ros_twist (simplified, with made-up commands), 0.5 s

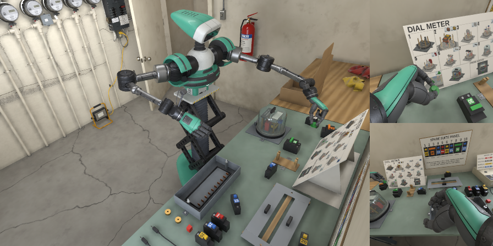R 423 -367 238, 12 68 -72, 99 -16 0, 37, tips 14 21 125, 21 72 125, 4 72 125, -13 73 122, -28 75 109. L 736 146 138, 7 -50 -86, -99 -16 1, 3, tips 15 -34 125, 16 -59 125, 7 -45 62, -10 -42 56, -22 -41 51. Base. Camera 1083 -1020 912, -65 51 -57, 67 74 -9

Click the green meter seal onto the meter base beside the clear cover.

right_twist: {linear: {x: 0.000, y: 0.000, z: 0.000}, angular: {x: 0.00, y: 0.00, z: 0.00}}
right_gripper: {position: 0.037}
right_thumb: {thumb_x: 0.000, thumb_y: 0.000, thumb_z: 0.000}
right_index: {index_x: 0.000, index_y: 0.000, index_z: 0.000}
right_middle: {middle_x: 0.000, middle_y: 0.000, middle_z: 0.000}
right_ring: {ring_x: 0.000, ring_y: 0.000, ring_z: 0.000}
right_little: {little_x: 0.000, little_y: 0.000, little_z: 0.000}
left_twist: {linear: {x: 0.000, y: 0.000, z: 0.000}, angular: {x: 0.00, y: 0.00, z: 0.00}}
left_gripper: {position: 0.000}
left_thumb: {thumb_x: 0.000, thumb_y: 0.000, thumb_z: 0.000}
left_index: {index_x: 0.000, index_y: 0.000, index_z: 0.000}
left_middle: {middle_x: 0.000, middle_y: 0.000, middle_z: 0.000}
left_ring: {ring_x: 0.000, ring_y: 0.000, ring_z: 0.000}
left_little: {little_x: 0.000, little_y: 0.000, little_z: 0.000}
cmd_vel: {linear: {x: -0.080, y: -0.116}, angular: {z: 0.418}}
